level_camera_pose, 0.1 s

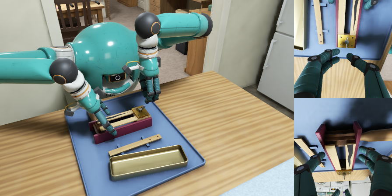R -137 483 577, 38 91 18, -42 -1 91, 85, tips 0 -55 146, 12 47 147, -12 47 147. L -2 413 626, 0 100 0, -43 0 90, 16, tips 0 17 146, 12 -16 147, -12 -16 147. Base. Camera 531, -1 56 83, 100 1 0
R466621394538591518458499591085t500500500i500500500m500500500 L499603406500600500457500590016t500500500i500500500m500500500 B500500500

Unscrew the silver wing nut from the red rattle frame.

R467624395538591518458499591072t500508500i500495500m500495500 L500604407499600500457500590016
